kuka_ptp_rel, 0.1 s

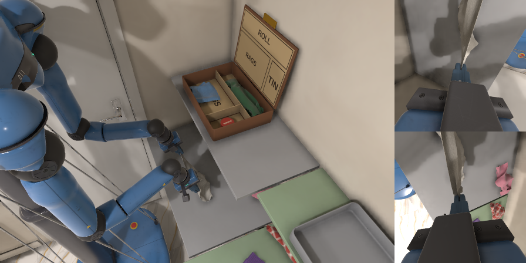R joints -20 -8 102 -8 -74 -69, 452 -110 159, 37 0 -93, 93 0 37, 2. L joints -21 -7 102 -8 -74 -68, 453 106 159, 38 0 -93, -93 0 -38, 2. Torso joints 840. Base. Camera 303 -669 1196, 20 63 -75, 93 -36 -5

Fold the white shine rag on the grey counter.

R: PTP_REL {A1 -0.36, A2 -0.57, A3 -0.50, A4 0.41, A5 -0.57, A6 0.54}
R: GRIP(0.0)
L: PTP_REL {A1 -0.48, A2 -0.55, A3 -0.59, A4 0.34, A5 -0.56, A6 0.43}
L: GRIP(0.6)
